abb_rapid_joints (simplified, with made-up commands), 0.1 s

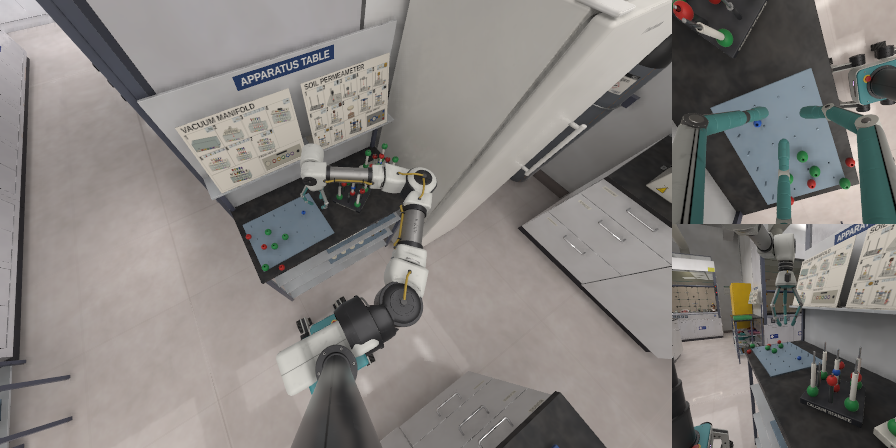R joints 91 48 -88 110 91 -92 -72, 561 -207 222, 0 0 -100, -68 73 0, 45, tips 0 -29 200, 25 15 200, -25 14 199. Torso joints 457. Base. Camera 35 -38 1111, 39 -19 -90, -45 -89 0
MoveAbsJ [91.3,48.1,-88.3,109.7,91.4,-92.2,-71.6], v10, fine, tool0;
g_MoveTo 45.2;
Set_thumb [0.0,-29.2,199.6];
Set_index [25.4,14.8,199.8];
Set_middle [-24.7,14.0,199.3];
Set_torso [456.7];
Set_base [0.0,0.0,0.0];

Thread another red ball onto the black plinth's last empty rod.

MoveAbsJ [91.3,40.7,-88.4,108.5,91.4,-91.5,-63.7], v400, fine, tool0;
g_MoveTo 45.1;
Set_thumb [0.0,-29.1,199.7];
Set_index [25.6,14.8,199.7];
Set_middle [-24.9,13.5,199.2];
Set_base [0.0,0.1,0.0];
